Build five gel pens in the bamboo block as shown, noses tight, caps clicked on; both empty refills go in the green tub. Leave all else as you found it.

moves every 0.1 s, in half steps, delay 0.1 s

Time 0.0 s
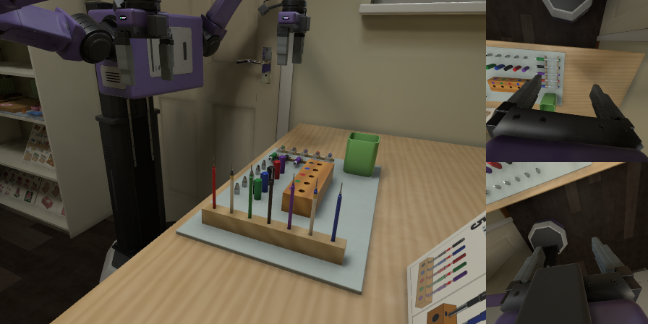C522 R453521417500600500447500415094e372488406 L535516487500600500553500585094e505443563

hold
R500494500 L500494500
R500480500e500482500 L500480500e500482500
R500462500e500464500 L500462500e500464500
R500444500e500448500 L500444500e499448502
R499440502e500444500 L499440502e497446500
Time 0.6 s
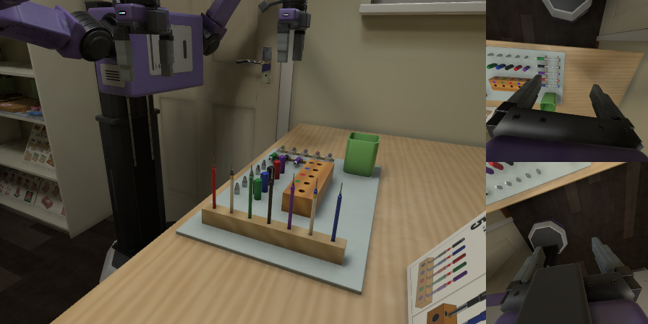C522 R453518417500600500447500415094e373485406 L535512487500600500553500585094e505440563

R499440502e502444501 L499440502e497448500
R500448500e500448500 L500448500e500450500
R500456500e500452500 L500456500e503450500
R500468500e498460499 L500468500e504456498
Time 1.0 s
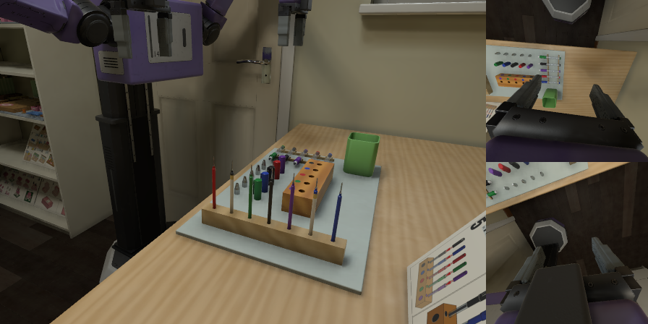C522 R453508417500600500447500415094e373475406 L535502487500600500553500585094e505431563

hold
hold
hold
hold
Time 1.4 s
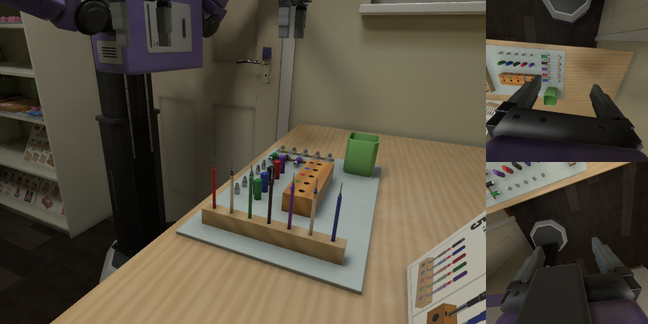C522 R453504417500600500447500415094e372470406 L535498487500600500553500585094e505425563

hold
hold
B502500500
B510500502
B524500504
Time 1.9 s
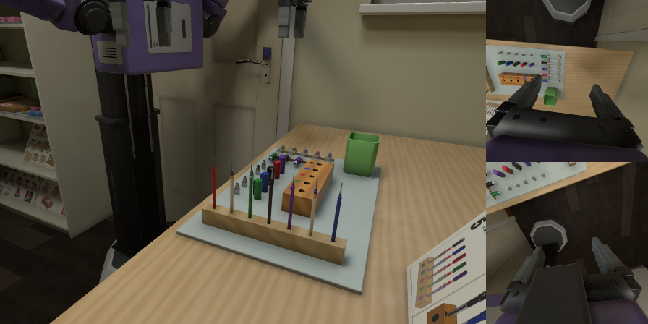C522 R453504417500600500447500415094e372470406 L535498487500600500553500585094e505425563

B539500506
B551500507
B560500509
B565501510
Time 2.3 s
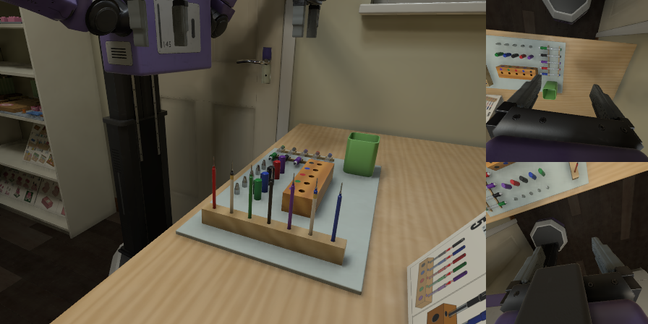C522 R465503411501600500448500415094e386470398 L547498482500600500552500585094e516425557

B566501510
B563501509
B557500507
B547500506
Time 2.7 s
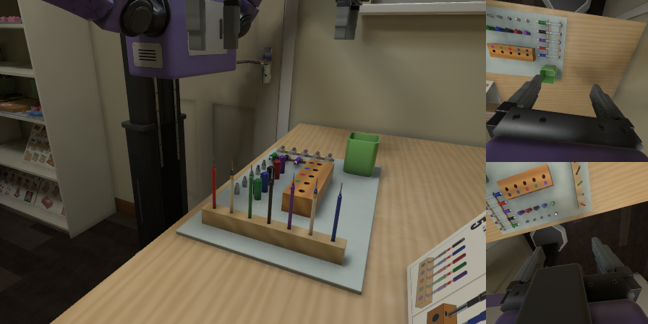C522 R492504398500600500450500413094e411470384 L571498471500600500550500587094e538425547

B535500505
B520500504
hold
hold
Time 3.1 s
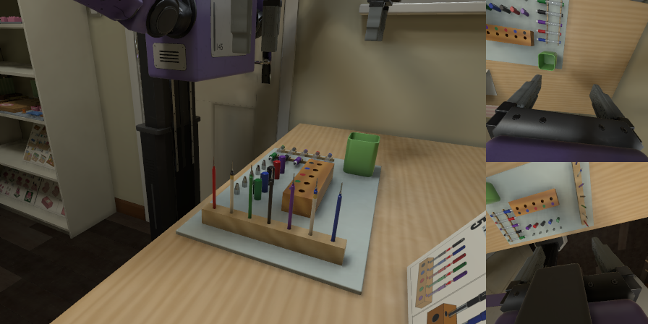C522 R507504391500600500452500412094e427470376 L586499465499600500548500588094e550426540

hold
hold
hold
hold
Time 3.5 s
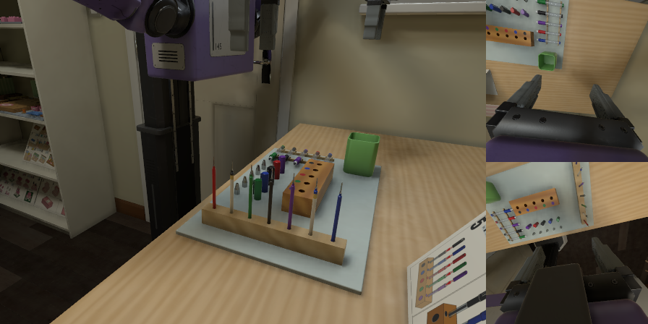C522 R506503392500600500452500412094e427470376 L584498466500600500548500588094e550425540

hold
hold
R499504494500500500496 L493504495489500505500
R504512488500500500487 L489512487476498513500
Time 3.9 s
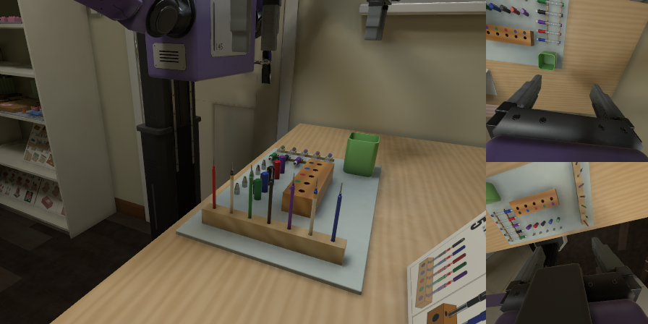C522 R506504392500600500452500412094e427470376 L585498466500600500548500588094e550425540

R506522477500498500500 L482520477459496523500
R510528473500498500488 L475524473446494531500
R509536463500498500500 L470526469437490534500
R511542457500498500487 L468528465432486533500
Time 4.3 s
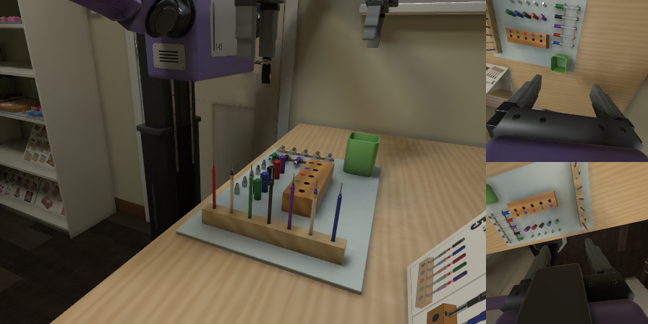C522 R507507388500600500452500412069e426472376 L582501462489597480545523586094e555428549

R512548452 L469528464432478530500
R514548449498496499486 L471528462434472527500
R513548448 L474530464438462525500
R502500501500500500489 L502500501500500500500
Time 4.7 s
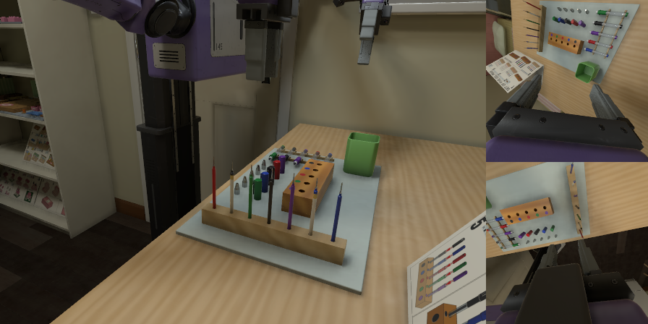C522 R509515380500600500454500411042e427474375 L576506456477579443529561573094e563438564

hold
hold
hold
hold
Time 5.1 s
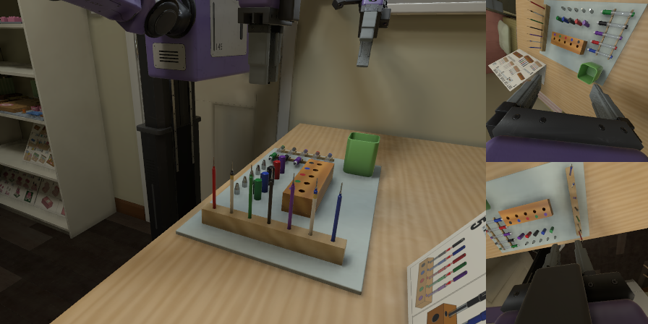C522 R509515380500600500454500411031e427474375 L576506456477579443529561573094e564438564

R502498504500500500489 L500500503500500500460
R515500506 L500502503508500496460
R532500510500502500500 L503504502517500493500
R556502515 L506508502533498489500
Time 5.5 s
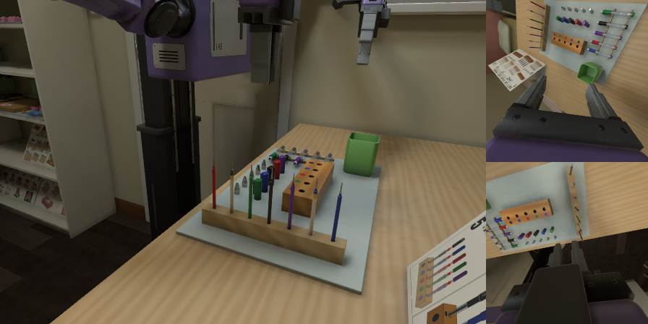C522 R510515380500600501454501411020e427473375 L576506456478579444529561574062e563438563

R575504519500504500500 L508512499543498484516
R591508523500504500500 L508512499551498480500
R601508528498504499500 L510512500554498479517
R601506528498504499500e597458508 L510510503554498479500
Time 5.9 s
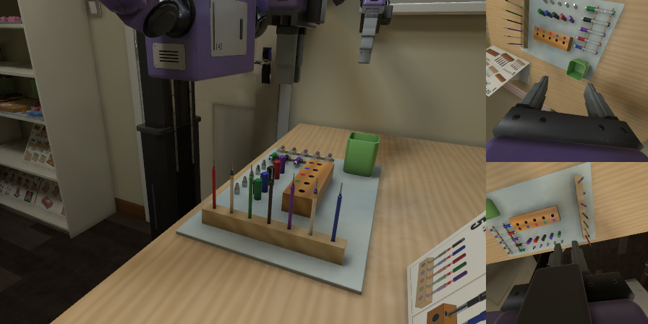C522 R522515383499600500452500412020e439464375 L578508456486592463533539586070e557430551

R592504526500504497500 L509508504550498482507
R571504521500504497500 L508506503539500483500
R550502513 L504502501528500488500
R526500509 L502502501516500492500
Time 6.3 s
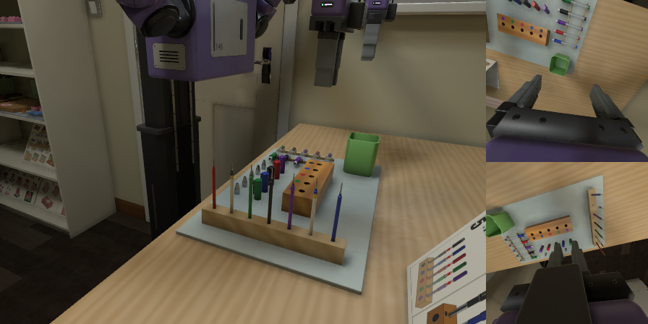C522 R538517388499600500450499413020e455457376 L579510457497600493534508594094e550427533

hold
hold
hold
hold
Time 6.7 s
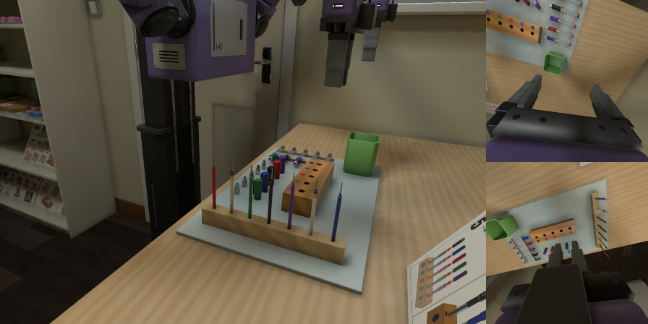C522 R541517389500600499449499414020e458456377 L580510457500600500535500594094e548427529

B499500500
B493500500
B480500500
B465500500
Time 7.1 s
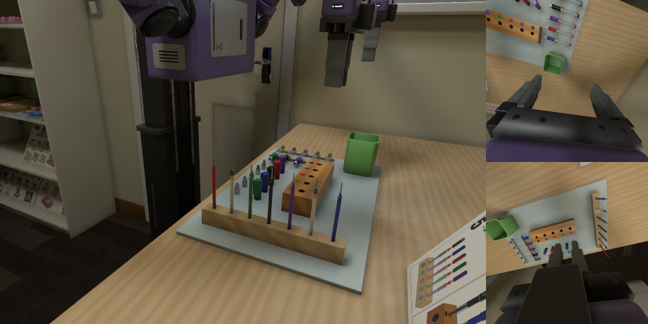C522 R541517389500600500449500414020e457456378 L579510457500600500535500594094e547427530

B452500499
B442500499
B436500499
B434500499
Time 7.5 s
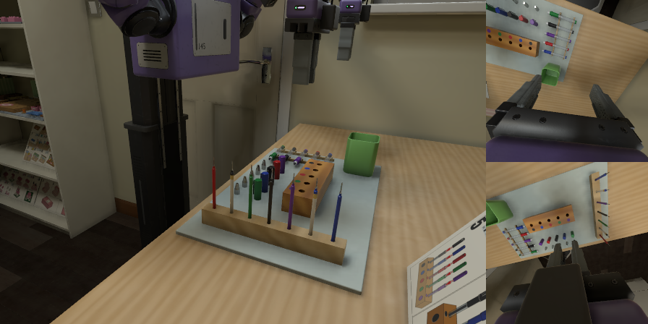C522 R526517397500600500449500414020e442456386 L564510466500600500535500594094e532427538

B437500499
B444500500
B454500500
B467500500
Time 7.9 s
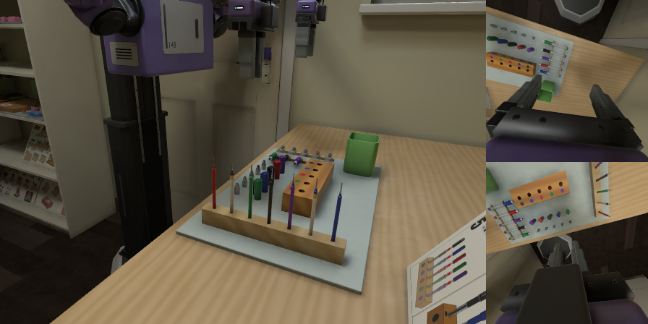C522 R503516410500600499449500414020e420456398 L541510478501600500535500594094e510427550

B482500500
B494500497
B500500490
B501500479
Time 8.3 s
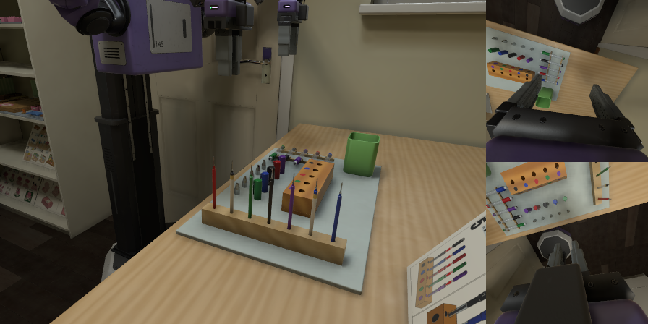C522 R494516414501600499449500414020e412456402 L533509482501600500535500594094e502427555

R498500499 B501500468
R493498500 L494496498500500500500 B500500457
B500500447
R497500498 B500500439
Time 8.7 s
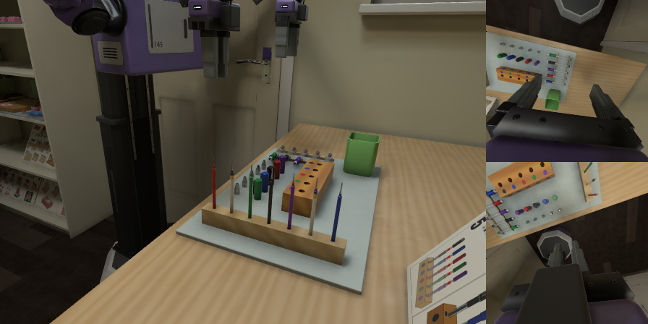C522 R486517408500600499442499418020e402456403 L530510473500600500542500591094e504427548

L500502497 B500500431
B500500425
R497498500500502500500 B500500419
B500500416
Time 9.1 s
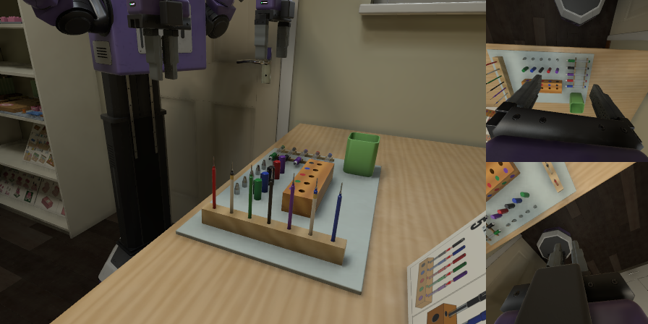C522 R461517397500600500428500430020e378456408 L517510452500600500558500581094e505427531

B500500413
B500500413
B500500414
B500500416
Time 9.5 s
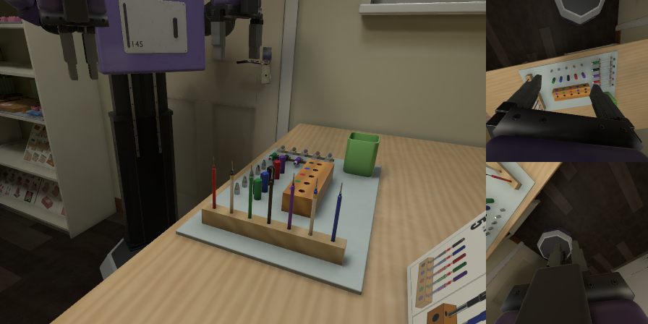C522 R428517391500600500413500450020e350456421 L495510431500600500576500565094e503427510

B500500420
B500500425
B500500432
B500500439
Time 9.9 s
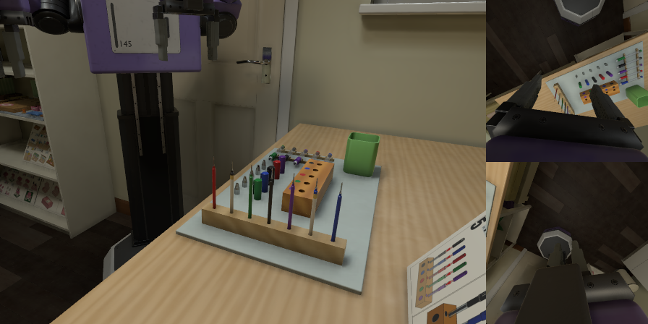C522 R396517392500600500404500471020e327456439 L471510416500600500589500546094e496427492

B500500448
R503500500 B500500458
L503500502 B500500469
B500500480
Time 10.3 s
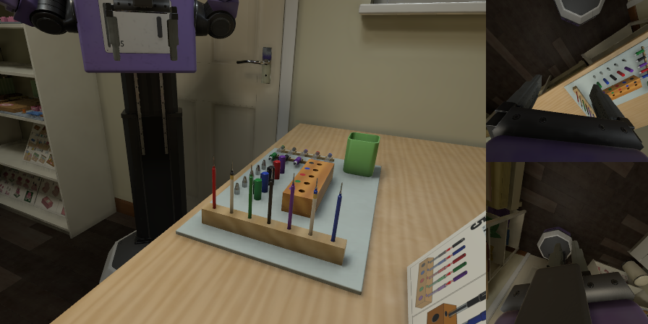C522 R375517397500600500401500486020e314456454 L453510410500600500595500532094e489427480

R504500501 L504500501 B500500490
R504500501500498500500 B506500497
L503498500 B518500500
R502500497 L502500497 B533500501
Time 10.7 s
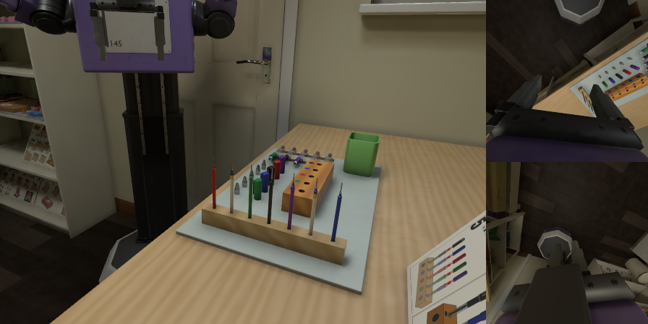C522 R371517398500600500401500489020e312456457 L448510408500600500596500529094e487427477

B546500500
B557500500
B564500499
B567500499
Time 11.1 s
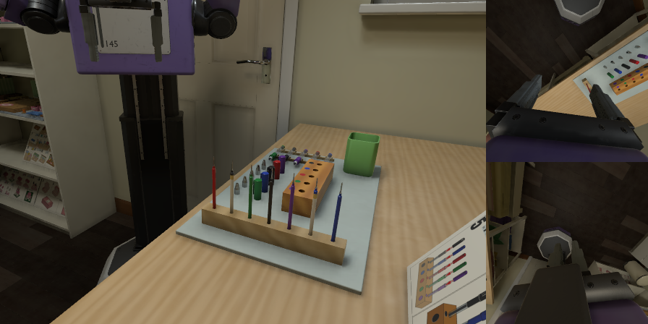C522 R373517382500600499401500489020e314456441 L451510392500600500596500529094e490427461

B566500499
B561500499
B552500499
B541500499
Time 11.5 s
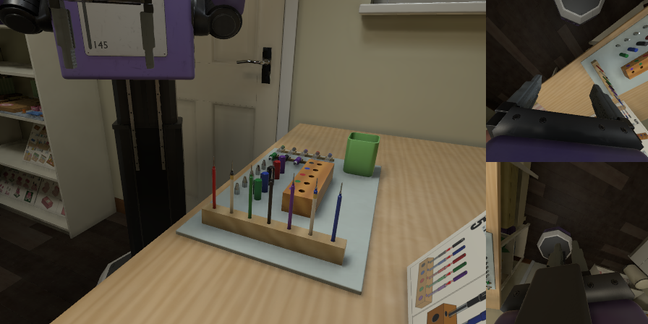C522 R377517355500600500401500489020e318456415 L454510365500600500596500528094e493427435

B527500499
B512500500
B502500505
B499500513
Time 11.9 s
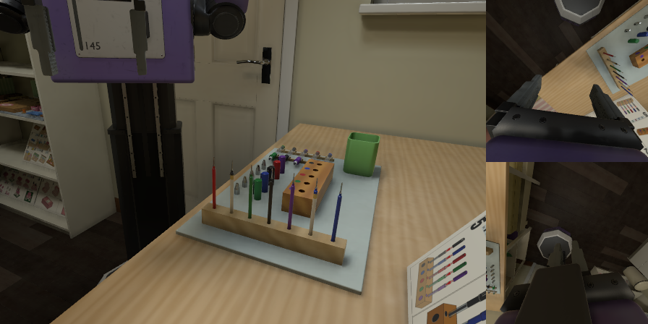C522 R378517343500600500401500489020e319456404 L456510352500600500596500528094e495427423

B500500524
L504502498 B500500535
R505502493 B500500545
L506502499 B500500553
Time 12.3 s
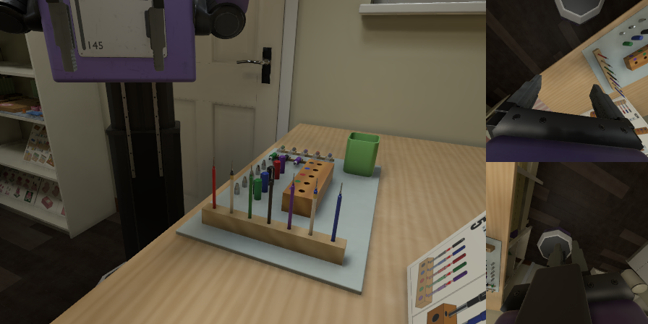C522 R385517342500600500401500483020e323456398 L462510356500600500594500534094e498427427

R503498502 B500500561
R502498504 B500500568
L502498501500498500500 B500500574
R503500500 B500500579
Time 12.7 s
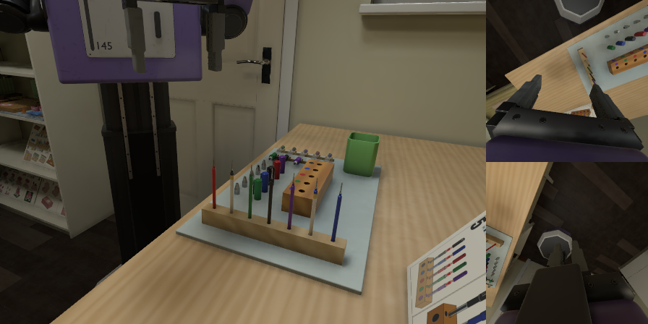C522 R408517337500600500405500468020e338456382 L482510364500600500587500549094e505427439

B500500584
B500500587
L500500503 B500500588
R502500501 L500500503 B500500588
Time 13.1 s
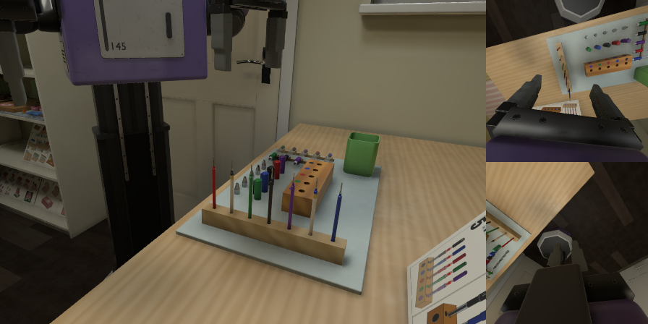C522 R441517336500600500415500447020e362456364 L506510379500600500573500568094e511427458

B500500587
R500500500 B500500585
B500500582
B500500577
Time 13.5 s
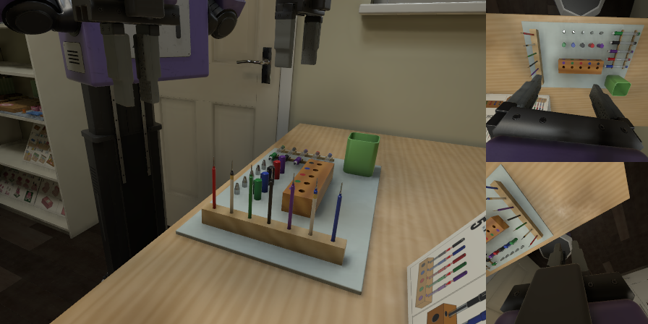C522 R474517344500600500431500428020e391456352 L528510402500600500555500584094e513427480

B500500571
B500500564
B500500556
R498500499 L498500499 B500500547
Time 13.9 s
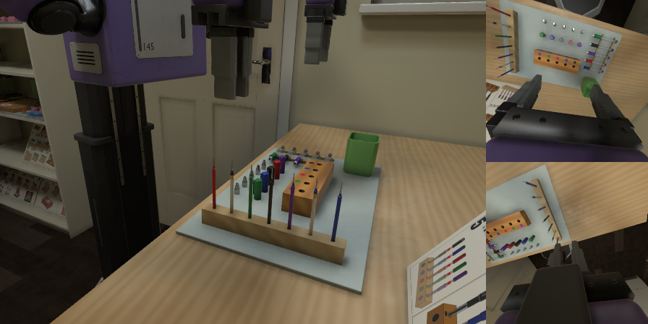C522 R500517357500600500447500415020e417456348 L541510424500600500537500593094e511427497

B500500538
R497500498 L497500498 B500500528
B500500518
R497500498 L498498496500502500500
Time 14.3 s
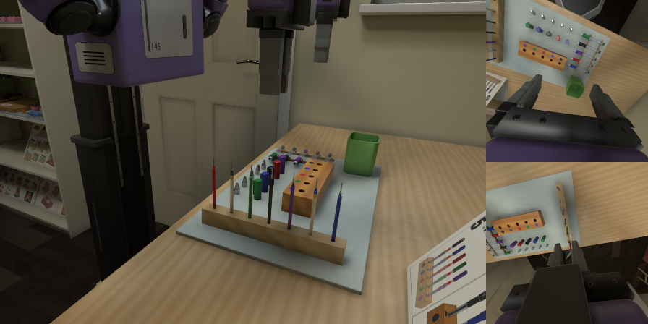C522 R513517366500600500457500410020e431456348 L546510437500600500526500597094e508427507

R497500498
hold
hold
hold
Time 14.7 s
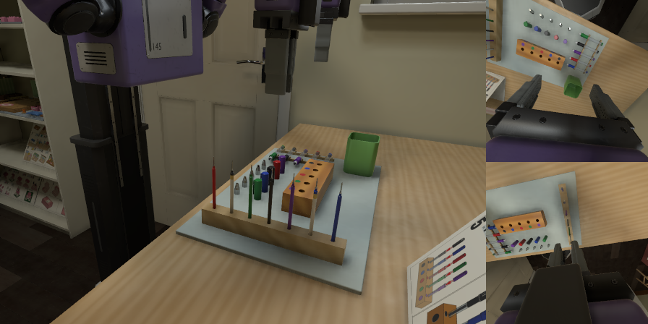C522 R514517367500600500458500409020e432456348 L546510438500600500526500597094e507427508

hold
L503514502500488497495
L508530503502474494483
L514554505503454490500
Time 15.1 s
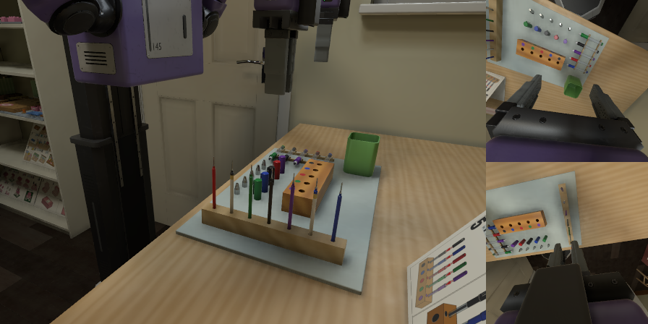C522 R514517367500600500458500409020e432456348 L546510438500600500524500597093e507427507

L518570506502438487489
L521584508502428484500
L523588509502424484488
L522588511502424484500e484526432
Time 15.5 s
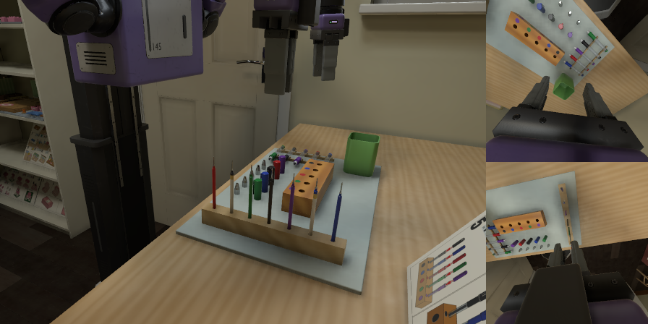C522 R514517367500600500458500409020e432456348 L549521439507600503491498600066e504428500

L523588512502424484488e501534444
L521588512503424482500e515542454
L521588512503424482489e526550460
L519588511503424482500e531556463
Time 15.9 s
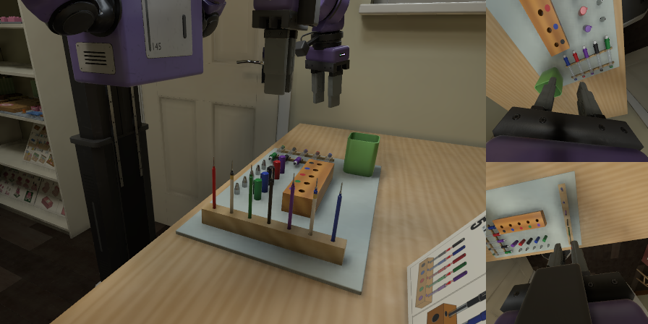C522 R514517366500600500458500409020e432456347 L553537441514599509447500585042e503433489

L520590510502426484495e536562467
L516602509502438487500e541572470
L513608506500456490500e535576468
L507598505500476493500e525566471
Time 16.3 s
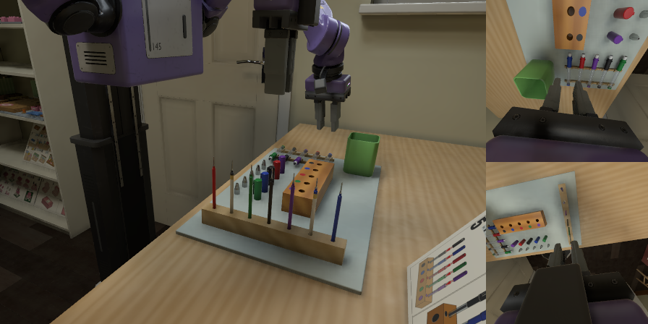C522 R514517367500600500458500409020e432456347 L556553443517597518415505553026e510444483

L503572502e513548478
L498540499e506526487
Le501510496
hold
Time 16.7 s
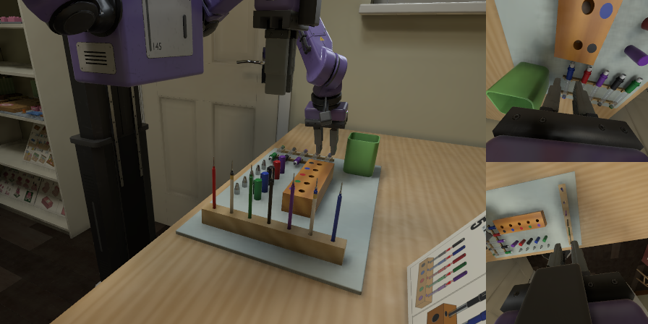C522 R514517367500600500458500409020e432456347 L557568443517596521410507543026e513454479

hold
hold
L500520503
L499540504499500502500
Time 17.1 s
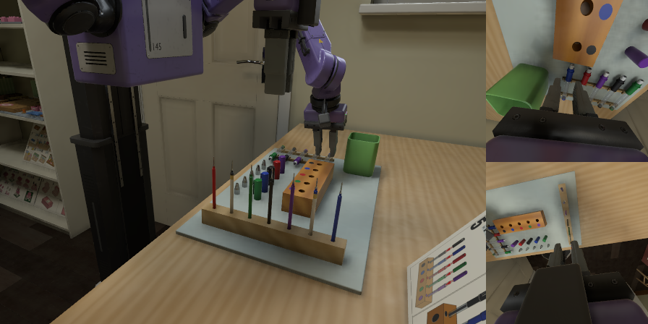C522 R514517367500600500458500409020e432456348 L557568443518596520410507544026e513454479

L499554504e516538494
L499552502e522540501
L500534500e518528503
L499518502
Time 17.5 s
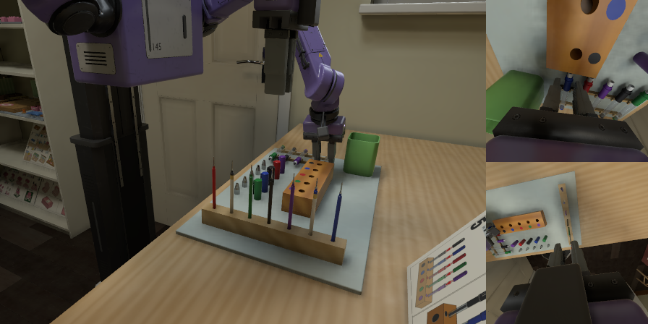C522 R514517367500600500458500409020e432456348 L557577444517597520410507544026e515460478

L500502500500500500500
L499500502500500500474
hold
hold
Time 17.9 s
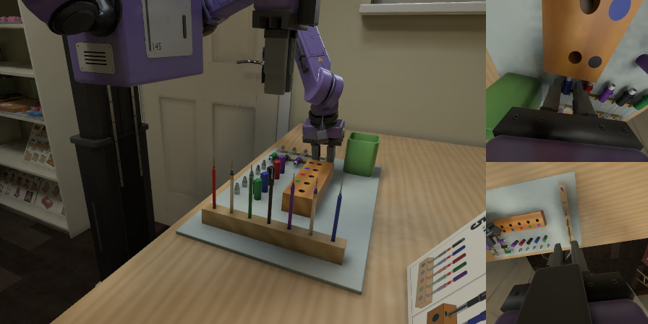C522 R514517367500600500458500409020e432456348 L557578444517597520410507544026e517461478

hold
hold
hold
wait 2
L500478500
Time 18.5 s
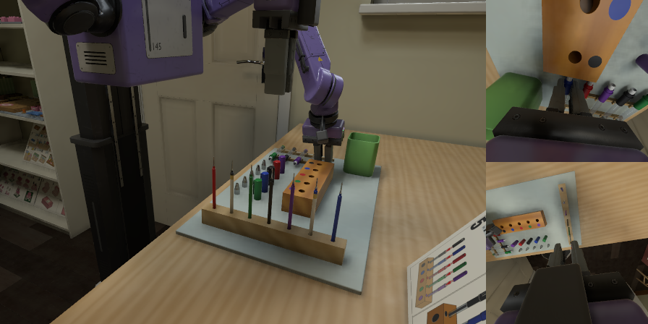C522 R514517367500600500458500409020e432456348 L557578444517597520410507544014e517461478

L498458499497498500500
L487436498481488499500
L475430497462478498500
L463430496443470497500
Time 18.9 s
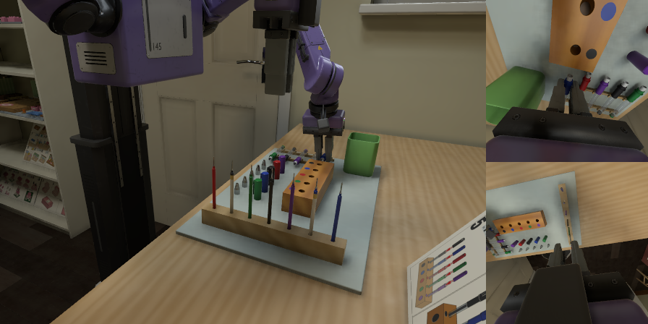C522 R514517366500600500458500409020e432456348 L556571444517597515409510540014e515456480

L460434494435468498500
L457436494432466498500
L460436494432466498500
L460434494432464498500
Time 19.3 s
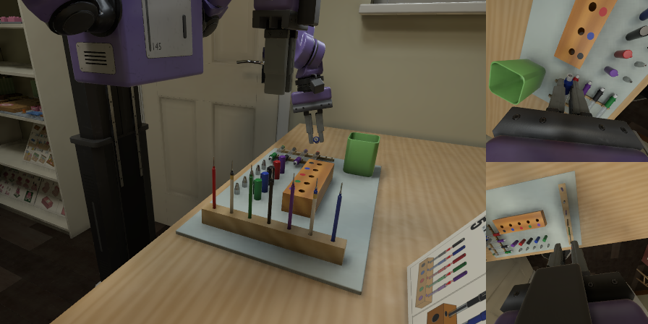C522 R514517367500600500458500409020e432456347 L549559443520596481404523515014e511439491

L463436493434464497500e479450561
L467440488434464497500e487466550
L472448485433462494500e495482531
L477460474434460492500e498500499
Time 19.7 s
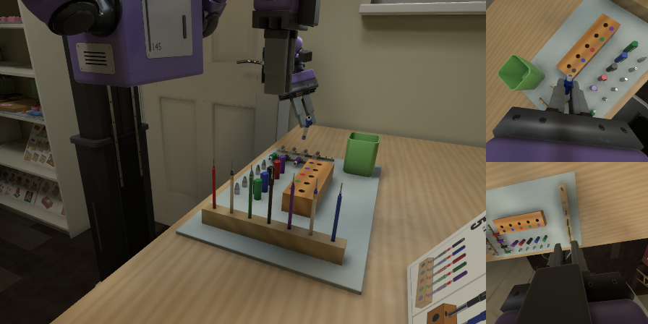C522 R514517367500600500458500409020e432456348 L543548441529581450404524484014e506429501

L481470464437458489500
L485482452439456489500
L489492446440454487500e529560432
L492500443440452487500e544584431
